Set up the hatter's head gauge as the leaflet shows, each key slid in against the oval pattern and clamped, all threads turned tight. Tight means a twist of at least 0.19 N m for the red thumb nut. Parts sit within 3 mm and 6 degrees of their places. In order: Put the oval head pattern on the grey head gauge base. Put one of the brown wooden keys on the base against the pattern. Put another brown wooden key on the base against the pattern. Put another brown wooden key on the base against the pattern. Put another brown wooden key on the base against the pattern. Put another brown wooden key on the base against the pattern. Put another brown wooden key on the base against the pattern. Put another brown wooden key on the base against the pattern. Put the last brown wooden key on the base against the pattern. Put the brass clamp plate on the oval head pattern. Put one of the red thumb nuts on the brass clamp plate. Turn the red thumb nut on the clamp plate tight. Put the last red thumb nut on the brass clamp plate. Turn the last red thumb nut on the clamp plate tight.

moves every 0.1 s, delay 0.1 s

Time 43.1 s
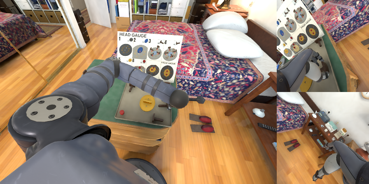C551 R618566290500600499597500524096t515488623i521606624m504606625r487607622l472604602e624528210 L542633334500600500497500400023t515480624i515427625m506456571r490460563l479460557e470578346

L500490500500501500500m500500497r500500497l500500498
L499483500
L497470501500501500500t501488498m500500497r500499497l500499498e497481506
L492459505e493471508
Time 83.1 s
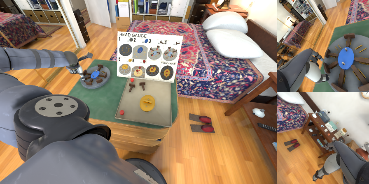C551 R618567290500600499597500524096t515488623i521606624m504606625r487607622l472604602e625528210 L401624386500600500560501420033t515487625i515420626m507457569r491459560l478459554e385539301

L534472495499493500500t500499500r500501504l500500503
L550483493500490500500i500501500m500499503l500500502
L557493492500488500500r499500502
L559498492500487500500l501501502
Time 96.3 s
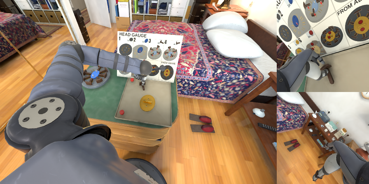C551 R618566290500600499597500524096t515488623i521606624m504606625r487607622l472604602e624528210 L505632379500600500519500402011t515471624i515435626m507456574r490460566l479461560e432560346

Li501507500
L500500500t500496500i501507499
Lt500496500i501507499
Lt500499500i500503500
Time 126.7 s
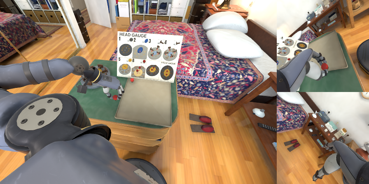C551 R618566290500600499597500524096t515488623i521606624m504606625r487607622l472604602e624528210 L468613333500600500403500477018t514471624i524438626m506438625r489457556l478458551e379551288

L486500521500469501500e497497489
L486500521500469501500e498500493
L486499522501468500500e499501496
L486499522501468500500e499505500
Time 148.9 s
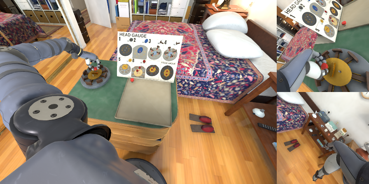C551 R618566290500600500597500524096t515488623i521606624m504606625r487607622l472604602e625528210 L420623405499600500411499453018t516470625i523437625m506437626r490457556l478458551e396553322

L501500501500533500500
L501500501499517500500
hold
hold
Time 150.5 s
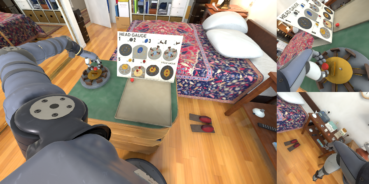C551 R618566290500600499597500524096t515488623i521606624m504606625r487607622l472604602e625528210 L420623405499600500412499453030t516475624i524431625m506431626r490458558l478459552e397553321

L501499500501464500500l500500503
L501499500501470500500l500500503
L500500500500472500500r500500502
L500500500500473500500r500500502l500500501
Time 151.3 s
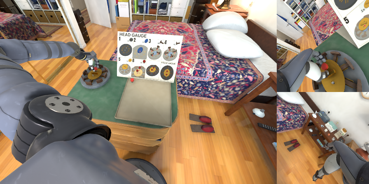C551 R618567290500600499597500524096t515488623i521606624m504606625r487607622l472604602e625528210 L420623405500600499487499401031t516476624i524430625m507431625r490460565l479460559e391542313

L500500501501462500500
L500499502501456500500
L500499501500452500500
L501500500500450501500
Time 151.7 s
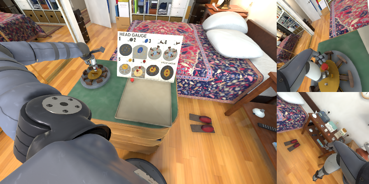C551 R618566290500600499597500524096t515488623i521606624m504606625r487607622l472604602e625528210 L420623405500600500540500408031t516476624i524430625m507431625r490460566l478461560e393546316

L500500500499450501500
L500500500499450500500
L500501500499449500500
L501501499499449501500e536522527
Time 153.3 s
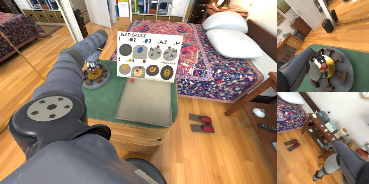C551 R618566290500600499597500524096t515488623i521606624m504606625r487607622l472604602e625528210 L420623405500600500573500569027t515475624i524433625m507433625r490460566l479461560e430566344

L500501499500504500500t500497500i500505500m500505500
L500501500500505500500t500497500i500505500m500499500
L501500501500509500500t500498500i500502500m500501500
L501500501500516500500t501493498i499503498m500503498r500499498l500500498
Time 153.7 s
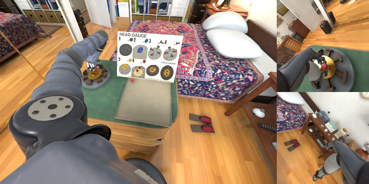C551 R618566290500600499597500524096t515488623i521606624m504606625r487607622l472604602e625528210 L420623405500600500577500564021t515472624i524437626m507436625r490460566l479461560e428567343

L500501500500531500500t501490497i499506497m499507497r500500497l501500497
L499500500501546500500t500493498i499505498m500505498
L499500500500553499500i499505499r500500497l501499497
L500500500500554499500t500491498i499505499m500505499r500500497
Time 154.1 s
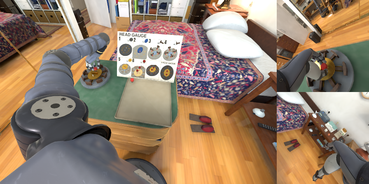C551 R618566290500600499597500524096t515488623i521606624m504606625r487607622l472604602e624528210 L420623405500600500597500524019t515470624i524438625m506437624r491460564l479461557e415564337

L500500500500554500500t501489497l500500498
L500500500500554500500t501488497i499506498m500505498r500500497l500500498
L500500500500554499500l500500498
L500500500500553499500t500487496i499507498m500506498r500500497l500499498e474476470
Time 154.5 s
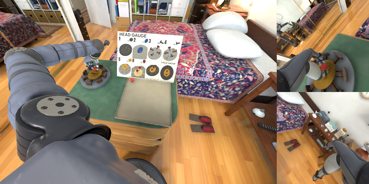C551 R618566290500600499597500524096t515488623i521606624m504606625r487607622l472604602e624528210 L420623405499600500584500445018t516471624i524438625m506437625r491460561l479461554e399555325

L499500500500551499500r499499498l500499498
L499501500500548499500
L499500500500541499500e493484487
L499500500500533499500t499488497r500499499l500499499
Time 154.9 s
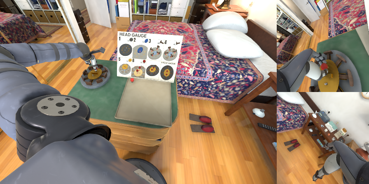C551 R618566290500600499597500524096t515488623i521606624m504606625r487607622l472604602e625528210 L420623405499600499521499402018t516470624i524438625m506437625r490459558l479459552e391546314

L499500501500528499500
L499500501500526499500
L499500501500525499500r500499499
L499500501500526500500
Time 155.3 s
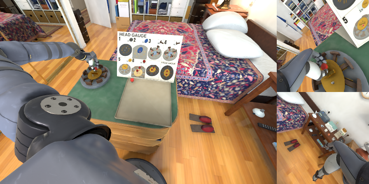C551 R618567290500600499597500524096t515488623i521606624m504606625r487607622l472604602e624528210 L420623405500600499476499403018t515470624i524438625m506437625r490459557l478458551e390544312

L499500501500527500500
L499500501500527499500
L499500501500532499500
L499500501500539499500
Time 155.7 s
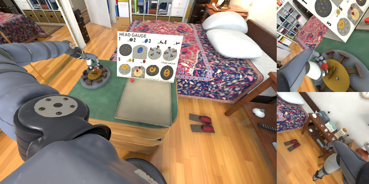C551 R618567290500600499597500524096t515488623i521606624m504606625r487607622l472604602e624528210 L420623405499600500440499420018t516471624i524438625m506437625r490458556l478458551e391548314

L500500502500543499500
L500500502500543499500
L499500502500542500500
L500500501499531500500
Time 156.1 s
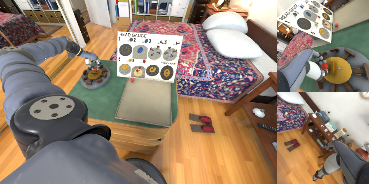C551 R618566290500600500597500524096t515488623i521606624m504606625r487607622l472604602e625528210 L420623405500600501405500470018t516470624i524438625m506437625r490458556l478458551e400556325

L500499501499515500500t497488497r500499499
hold
hold
hold
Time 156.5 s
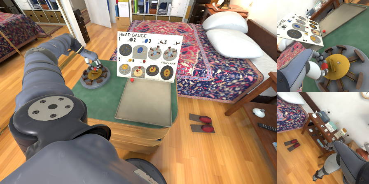C551 R618567290500600499597500524096t515488623i521606624m504606625r487607622l472604602e624528210 L420623405500600500400500499018t516470624i524438625m506437625r490457556l478458551e409560333

L500500500500500500500
hold
hold
hold
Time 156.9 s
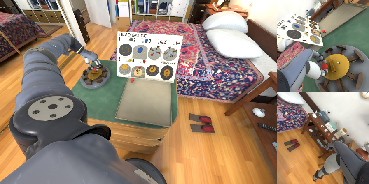C551 R618567290500600499597500524096t515488623i521606624m504606625r487607622l472604602e624528210 L420623405500600501400500499018t515470624i524438625m506437625r490457556l478458551e409560333

L500500500500500500500
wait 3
L500500501499499500500t498491497i499505498m500505498
L500499502499497500500t499497500i500501500m500501500
L501498502500493500500t500501500i500499500m500499500
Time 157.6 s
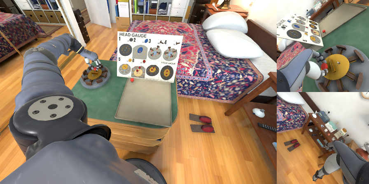C551 R618566290500600499597500524096t515488623i521606624m504606625r487607622l472604602e625528210 L420623405500600500400500498018t515470624i524438625m506437625r490457556l478458551e409560333

L500498501500486500500t500502500i500498500m500498500
L500499501500472500500t500503500i500497500m500496500
L500500500500460500500t500504500i500495500m500495500r500500501
L500499499501456499500i499495500r500501502l500501501
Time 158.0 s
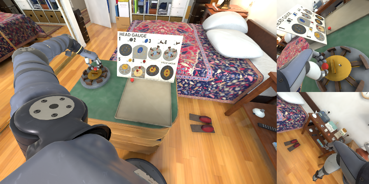C551 R618567290500600499597500524096t515488623i521606624m504606625r487607622l472604602e625528210 L420623405499600499403499474023t515473624i524435626m506434625r490457556l478458551e402557327

L500499498501457500500t500502500r500502506l500502505
L500500499500461500500m500499500r500501504l500501504
L501500500501467500500r500501506l500501503
L500499500501472500500r500501505l501502503
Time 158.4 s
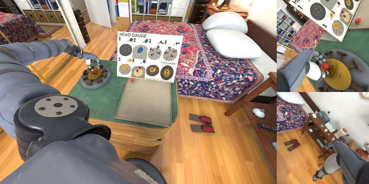C551 R618566290500600499597500524096t515488623i521606624m504606625r487607622l472604602e625528210 L420623405499600499437499422031t515476625i523430626m506431625r490459560l478460555e392548315

L500499500500473499500
L501500500500473499500l501501502
L501500499500474500500r500500501l500500501
L501500500500474500500l500499501
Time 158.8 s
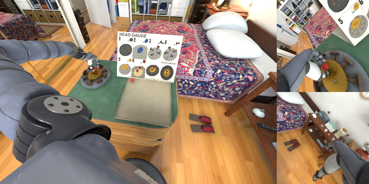C551 R618566290500600499597500524096t515488623i521606624m504606625r487607622l472604602e625528210 L420623405500600500474500403031t515476625i523430626m506430625r490460565l479462558e391542313

L500500500500472500500e501505503
L499500500500465500500l500499501
L499499501500458500500
L500499501500453501500
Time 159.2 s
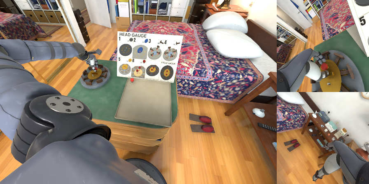C551 R618566290500600499597500524096t515488623i521606624m504606625r487607622l472604602e625528210 L420623405501600499518499402031t515476625i523430626m506430625r490460566l479461559e392543314

L501500501500451501500
L500500501500450501500
L500500500500450501500
L500501499499450500500e530530528
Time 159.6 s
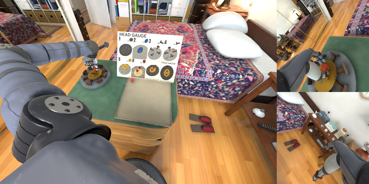C551 R618566290500600499597500524096t515488623i521606624m504606625r487607622l472604602e624528210 L420623405500600500579500438031t515476625i523430626m506430625r490460566l479461559e398553323

L501501499499450500500
L501500500499450500500
L501501499499450500500e542518527
L501501499499452500500
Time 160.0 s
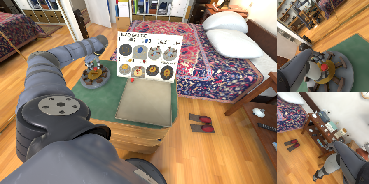C551 R618567290500600499597500524096t515488623i521606624m504606625r487607622l472604602e625528210 L419622405500600501600500509031t515476625i523430626m506430625r490460566l479461559e411565334

L501501499499455500500e544504523
L501501499499466500500
L501499500500484501500e518494508
hold
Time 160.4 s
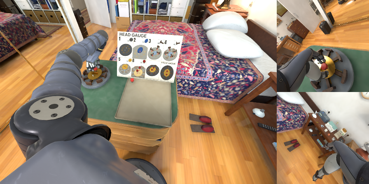C551 R618567290500600499597500524096t515488623i521606624m504606625r487607622l472604602e624528210 L420623405501600500574500567031t515476625i523430626m506430625r490460566l479461559e429567343

hold
hold
L500500500500501500500t500494500i500505500m500505500
L500500500500502500500
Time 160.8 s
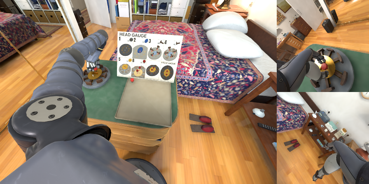C551 R618566290500600499597500524096t515488623i521606624m504606625r487607622l472604602e625528210 L420623405500600500572500569031t515476625i523430626m506430625r490460566l479461559e430566344

L500501500500502500500i500506500m500505500
L500502500500503500500t500495500i500506500m500505500
L500501500500504500500t500500499i500506500m500501500
L500501500500505499500t500497499i500502499m500502499
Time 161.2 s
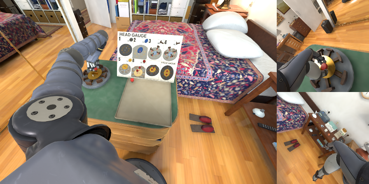C551 R618566290500600499597500524096t515488623i521606624m504606625r487607622l472604602e625528210 L420623405500600500574500567021t515471625i524436626m506435626r490460566l479461559e429566344

L500501500500509499500t501491497i499503498m500504498r500500498l500500499
L500501500500515500500t501485496i499505497m500506497r500500497l501500497
L500501500500530500500t500487497i499505498m500505498
L500500500500544500500i499506499r500500497l501499497
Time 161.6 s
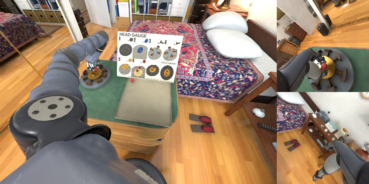C551 R618566290500600499597500524096t515488623i521606624m504606625r487607622l472604602e625528210 L420623405500600500583500556019t516470624i523437625m506436625r490460564l479461558e424566342

L499500500500551500500t500488497m500507498r500500497
L499500500500553500500t500487496i499507498l500500498
L499501500500554500500r500500497l500500498
L499501500500554499500m499506498l500500498
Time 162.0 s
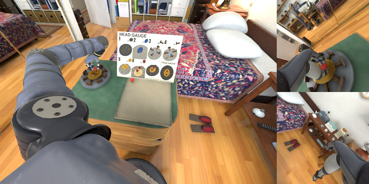C551 R618566290500600499597500524096t515488623i521606624m504606625r487607622l472604602e624528210 L420623405500600500599500486018t515470624i523438625m507437625r491460561l479460555e407560332

L499500500500554499500
L499501500500554500500r499499498l500499498
L499501500500552500500
L499501500500549499500
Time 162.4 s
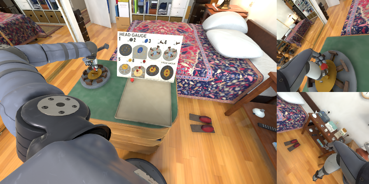C551 R618566290500600499597500524096t515488623i521606624m504606625r487607622l472604602e625528210 L420623405499600500557500418018t516470624i523438625m506437625r490460558l479460553e394550319

L499501500500542499500r500499499l500499499
L499501501500532499500e498489495
L499501501500527499500
L499500501500526499500t499487496r500498499
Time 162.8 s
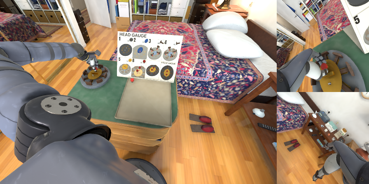C551 R618566290500600499597500524096t515488623i521606624m504606625r487607622l472604602e625528210 L420623405499600499497499400018t516470624i523437625m506437625r490459557l478458551e391543313

L499500501500526499500
L499501501500526500500
L499501501501527500500
L499500501500527500500
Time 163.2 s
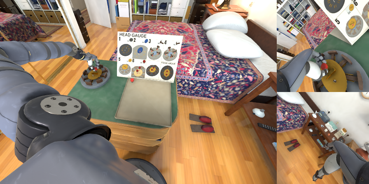C551 R618567290500600499597500524096t515488623i521606624m504606625r487607622l472604602e625528210 L420624405500600499459499409018t516470624i523437625m506437625r490457556l478458551e391545313

L499501502500531500500
L499500502500538500500
L500500502500543499500
L500500502500543499500
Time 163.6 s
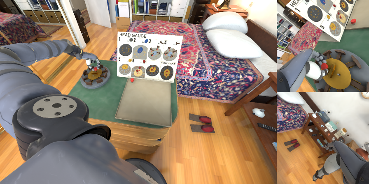C551 R618567290500600500597500524096t515488623i521606624m504606625r487607622l472604602e625528210 L420624405499600500422499438018t516470624i523437625m506437625r490457556l478458551e394551318

L500500502500541500500
L500500501500535500500t497486496
L500500501500520500500
hold
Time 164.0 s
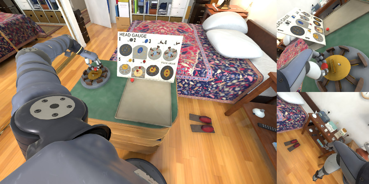C551 R618567290500600500597500524096t515488623i521606624m504606625r487607622l472604602e625528210 L420624405500600501400501492018t517470624i524437625m506437625r490457556l478458551e407560332

hold
Lt496487496
L500500500500500500500
hold
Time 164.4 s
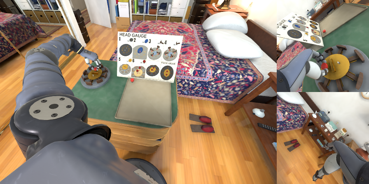C551 R618567290500600500597500524096t515488623i521606624m504606625r487607622l472604602e625528210 L420624405501600501400501498018t517469624i524437625m506437625r490457556l478458551e409561334

L500500501
hold
Lt497491497i499505498m500504498
L501500501499499501500t499497499i500502499m500502499
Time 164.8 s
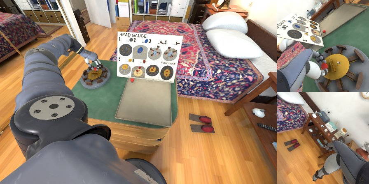C551 R618567290500600499597500524096t515488623i521606624m504606625r487607622l472604602e625528210 L419624405501600501400501498018t516469624i524437625m506437625r490457556l478458551e409561333

L501499502499497501500t500501500i500499500m500499500
L501498502499493500500t500502500i500498500m500498500
L501498501499487500500t499503500i500496500m500496500
L500499500500474500500t499503500i500496500m500495500
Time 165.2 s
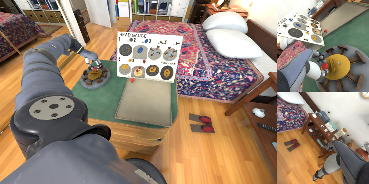C551 R618567290500600499597500524096t515488623i521606624m504606625r487607622l472604602e625528210 L420623405500600500400500493022t516472624i524435625m506436625r490457556l478458551e408560332

L500499499500461501500
L500499498500456500500
L500500499500456500500i500499500r500502504l500501503
L499500500500460500500t500501500
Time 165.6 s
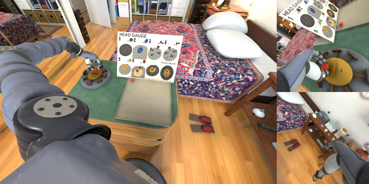C551 R618567290500600499597500524096t515488623i521606624m504606625r487607622l472604602e625528210 L420623405500600500416499445029t516475624i524432625m506431625r490457556l478458551e395552320

L500500500501467500500r500502507l501502506
L500500500501472500500
L500499499500474500500r500500504l500500503
L501499499500474500500r500500502l500500502
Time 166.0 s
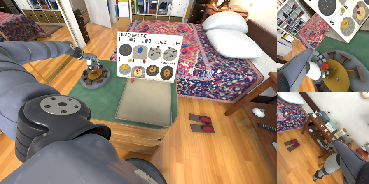C551 R618567290500600499597500524096t515488623i521606624m504606625r487607622l472604602e625528210 L420623405500600500455500411030t515476624i524431625m506431625r490460563l479461557e391545313

L501500500500474500500r500500502l500500502
L501500500500474500500m501500500
L499500501500474500500r500500501e500504501
L499500501500469500500
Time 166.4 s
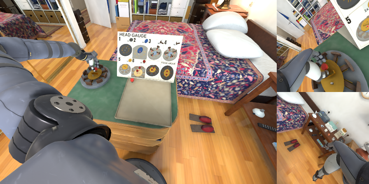C551 R618567290500600499597500524096t515488623i521606624m504606625r487607622l472604602e625528210 L420623405500600499492499400030t515476624i524431625m506431625r490459565l478461559e392540314

L500500501501462500500
L500500501501457501500
L500499501500453501500
L500500500500451500500
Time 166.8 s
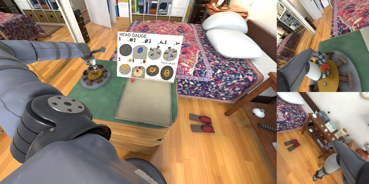C551 R618567290500600499597500524096t515488623i521606624m504606625r487607622l472604602e625528210 L420623405500600500544500410030t515476624i524431625m507431625r490459566l478460559e393545317

L500501499500450500500
L500501499499450500500
L501501500498450500500e535530530
L501501500499449500500
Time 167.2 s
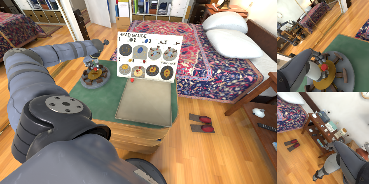C551 R618567290500600499597500524096t515488623i521606624m504606625r487607622l472604602e625528210 L419623405501600501593500464030t515476624i524431625m507431625r490459566l478460559e402559327

L502499500499450501500
L501501498499452500500
L501502498499454500500e543508522
L501501499499460500500e541495521
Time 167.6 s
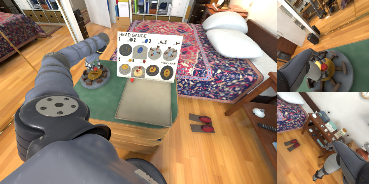C551 R618567290500600499597500524096t515488623i521606624m504606625r487607622l472604602e625528210 L420623405500600501593499537030t515476624i524431625m507431625r490459566l478460559e419568338

L501499500500477500500
hold
hold
hold
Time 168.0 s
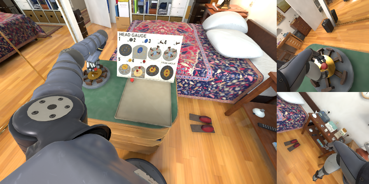C551 R618567290500600499597500524096t515488623i521606624m504606625r487607622l472604602e624528210 L420623405500600500572500569030t515476624i524431625m507431625r490459566l478460559e429567344

L500500500
hold
Lt500495500i500504500m500505500
hold
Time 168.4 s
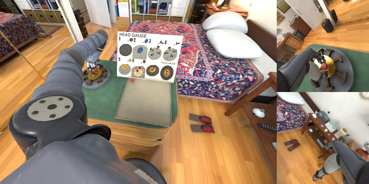C551 R618567290500600499597500524096t515488623i521606624m504606625r487607622l472604602e625528210 L420623405500600500572500569030t515476624i524431625m507431625r490459566l478460559e429567344

L500501500500502500500i500504500m500505500
L500502500t499496500i500504500m500505500
L500502500500503500500t499496500i500504500m499500500
L500501500500505500500t500501500i500504500
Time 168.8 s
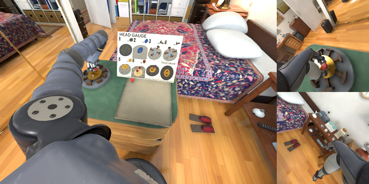C551 R618567290500600499597500524096t515488623i521606624m504606625r487607622l472604602e625528210 L420623405500600500574500568021t515471624i524436625m507436625r490459566l478460559e429567344

L500501500500508500500t500496499i499501500m500503499
L500501500500512500500t500491497i499503499m500506498r500500498l500500498
L500501500500523500500t500489497m500506498r500500497l501500497
L500500501500539500500t500490497i499504498
